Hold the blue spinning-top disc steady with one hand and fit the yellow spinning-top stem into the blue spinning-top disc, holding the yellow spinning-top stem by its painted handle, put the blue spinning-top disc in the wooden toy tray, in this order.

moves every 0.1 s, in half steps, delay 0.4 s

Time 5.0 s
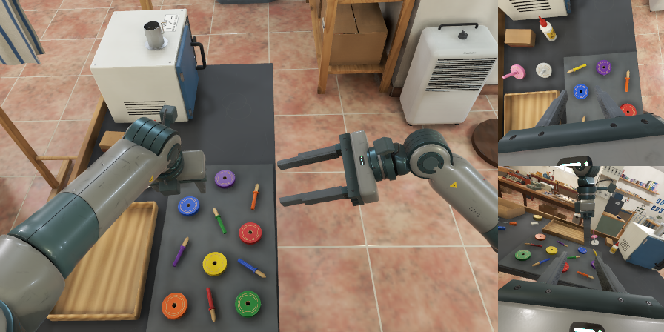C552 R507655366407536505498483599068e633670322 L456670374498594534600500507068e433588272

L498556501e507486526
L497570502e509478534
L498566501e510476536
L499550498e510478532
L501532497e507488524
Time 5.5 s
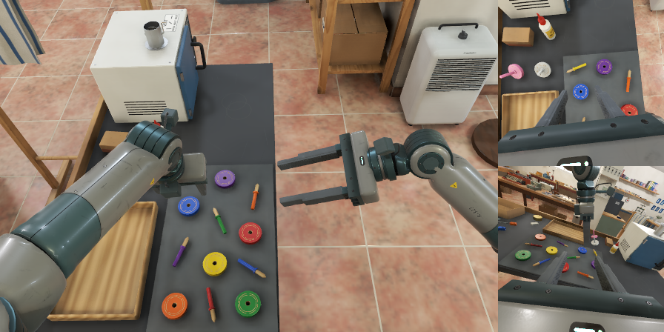C552 R507655366407536505498483599068e633670322 L456675375498594534600500507068e434587273

L501520497
L502512499
L502506499
hold
hold
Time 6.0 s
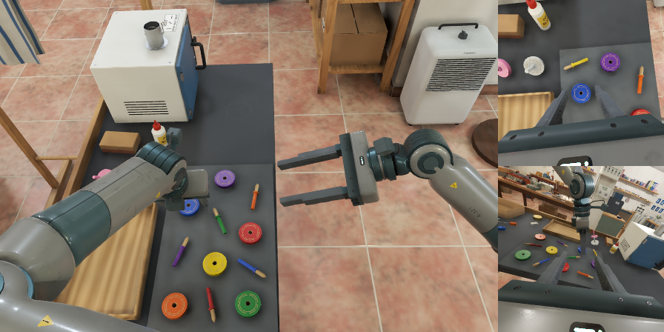C552 R507655366407536505498483599068e633671322 L455686375498594534600500507068e435584279

L502498496500502500460
L502498496500502500460
L501498497500500500460
L502498499500500500490
L502498499500500500490
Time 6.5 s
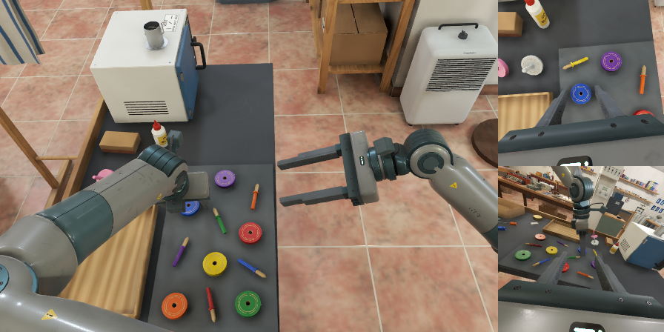C552 R507655366407536505498483599068e633671322 L455687375498594534600500506056e435584280

L502498499500500500490
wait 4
L503486498
L509470495
L524450493502500499500
L542436488505502497500
R503496498 L568428485509504492500
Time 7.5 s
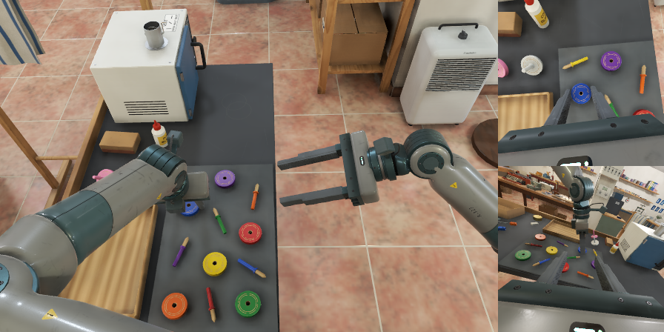C552 R507655366407536505498483599068e633671322 L455687375498594534600500506048e435584280

L589426481512504488500
L604428479513504487500
L613434478514506484500
L613442478514506485500
L610450480514506485500
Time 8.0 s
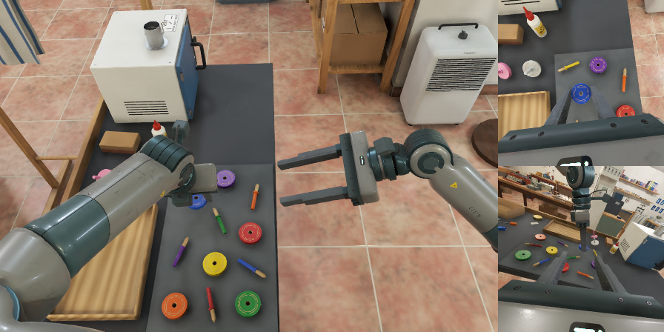C552 R507655366407536505498483599068e633671322 L463676373501593537600497505048e434585274

L595460482512504486500
L579468487510504489500
L558476491506504491500
L539484495506502494500
L523490495
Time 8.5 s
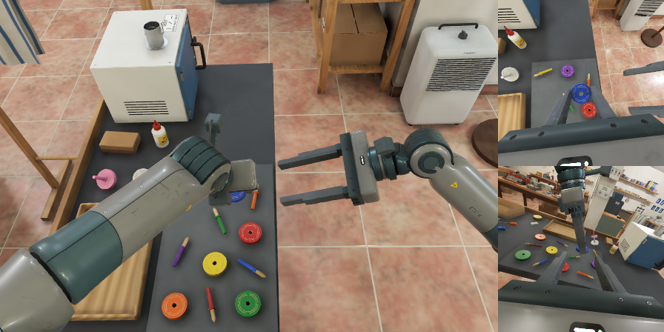C552 R508655366407536505498483599068e633670322 L488662369512587547599486500048e433588268

hold
hold
hold
R490504499 L502498499500502500500
R476510498
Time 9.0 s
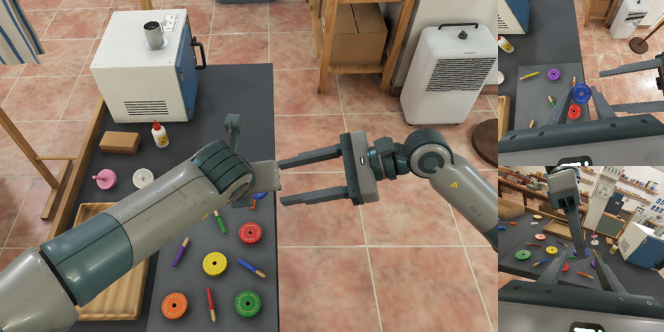C552 R507655366407536505498483599068e633670322 L496659368517585550598481499048e433587269

R455518499
R442524500e462480502
R444522501e471474513 Le500506500
R456518501502500499500e478476513
R472512500
R481506500
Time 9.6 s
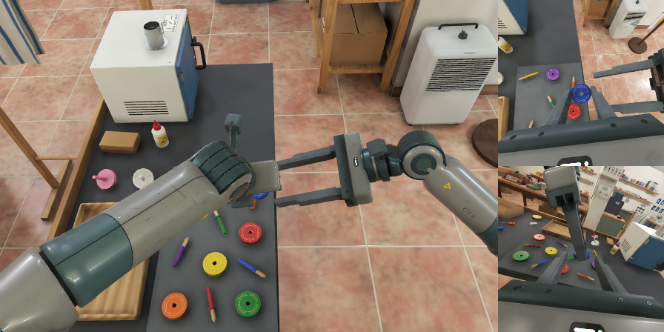C552 R502657366407536504498483599068e629669322 L496659368517585550598481498048e433587269

R488502500e491490505
R493500500e499490510
R497500499e503492510
hold
hold
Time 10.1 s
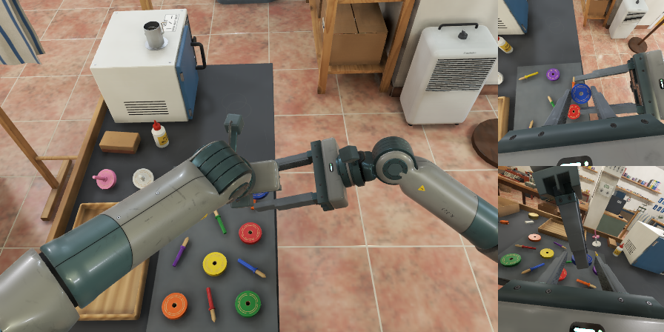C552 R494660367407536504498482598068e625666323 L496659368517585550598481498048e433588269

R503496498501500502460
R503496498501500502460
R502498499500500500460
R501498497500500500490
R502498496500500500490 L502496499
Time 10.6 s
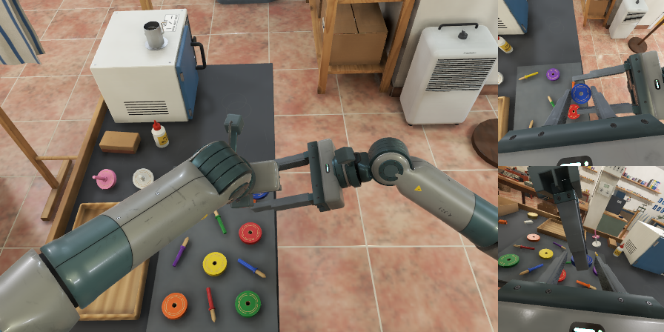C552 R493661367407536505498482598068e626665325 L496660368517585550598481498048e433588269

R502498496500500500490
hold
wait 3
L502496499500498500523
hold
R501496497
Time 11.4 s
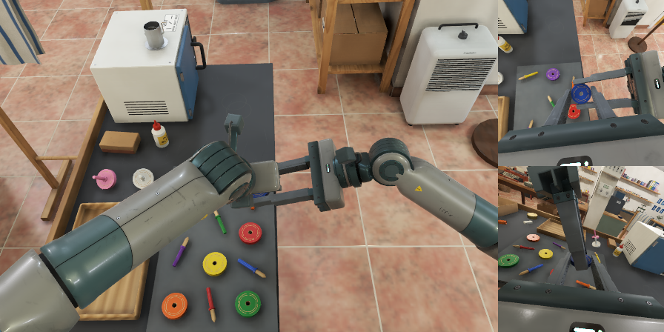C552 R493661367407536505498482598048e626665325 L496660368517585550598481498048e433588269

hold
L500492493
L498478485
L491466482500498500500
L485460483496494498500
L478464490491484496500
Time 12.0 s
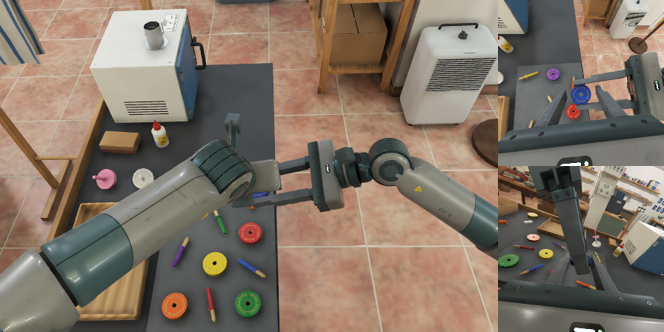C552 R493661367407536505498482598048e626665325 L496659368517585550598481499071e433588269

L472474500485472495500
L470484511481464493500
L468492517481460493500
L467496522481458493500
L467500522481456493500
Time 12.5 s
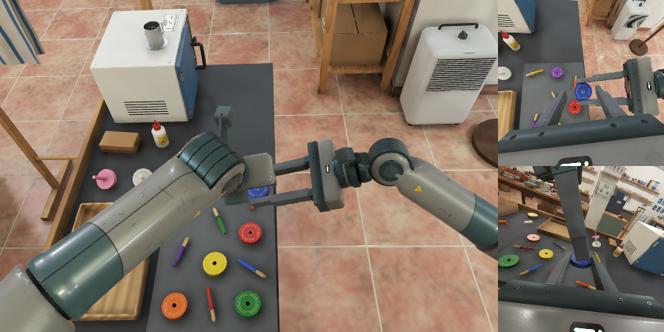C552 R493661367407536505498482598048e626665325 L492653366515587547598479507071e432591265

R502494499498500501500 L468502524481456495500
R504492502495502503500 L469504526482456497500
R507484512490506506500 L467506527484456496500
R509474523484508512500 L467508527485456498500
R511462530481510514500 L467508527486456497500e525468557
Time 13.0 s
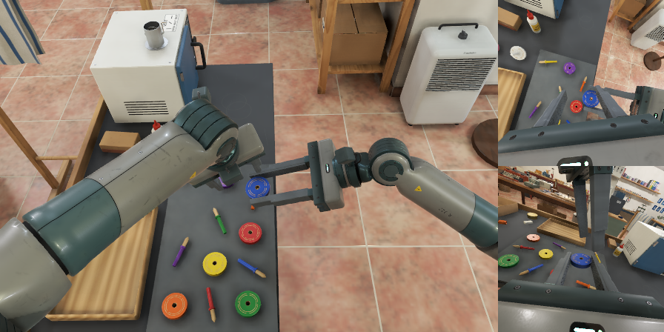C552 R493661367407536505498482598048e626665325 L485652371507592538589477540071e435579274

R513456537477510516500e509484515 L468508529486456499500
R513456537479512515500e513482522 L469510530488456500500
R515462536481510514500e510486517 L469510530488456503500
R510470524484508512500 L471512529489454502500
R507478515486506508500 L470512528490454503500
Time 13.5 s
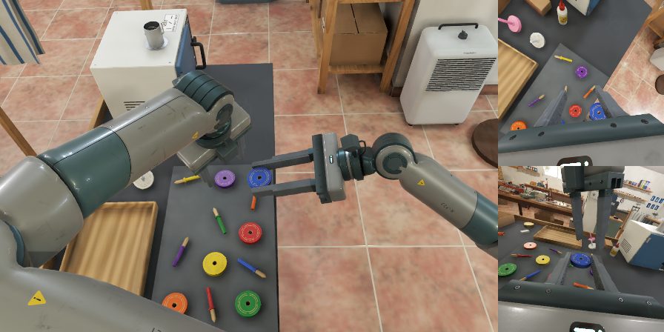C552 R494655372405529506505494600048e626665325 L478655377499596527570482569071e440569286

R504486507491504505500 L470514528490454503500
L471514529491454505500
L473516528490454506500
L473516528491454508500
L472516527492456507486
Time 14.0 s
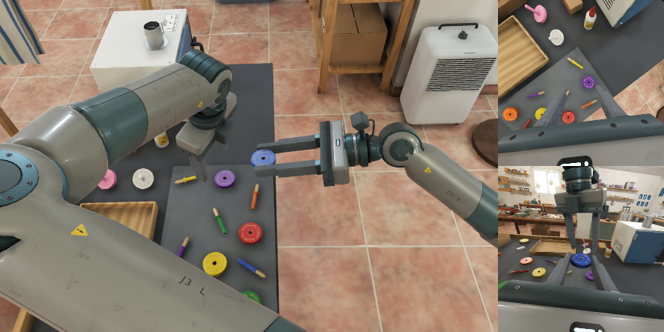C552 R496650378403523509510507599048e628663327 L471658384490598516543490590071e447563298

L473518526494456509500
L474520523495456510473e540514562
L477520523496454512500
L478520522496456512486
L481522519497458511500
